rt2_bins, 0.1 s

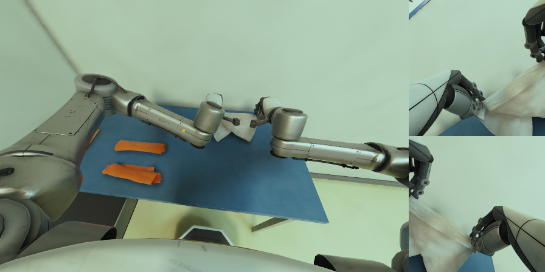R 617 -186 329, 44 -1 -90, 90 -1 44, 0, tips 19 50 131, 27 61 135, 6 59 135, -11 54 132. L 619 5 328, 43 -1 -90, -90 0 -43, 0, tips 19 -50 132, 29 -58 136, 7 -58 135, -11 -53 131. Base. Head 6 50. Camera 133 7 738, 64 7 -77, 11 -99 0

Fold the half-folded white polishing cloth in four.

0 128 128 137 128 123 128 255 128 128 128 128 128 128 128 128 128 128 128 128 128 128 136 127 123 128 255 128 127 127 128 128 128 128 129 128 128 129 128 128 128 128 128 128
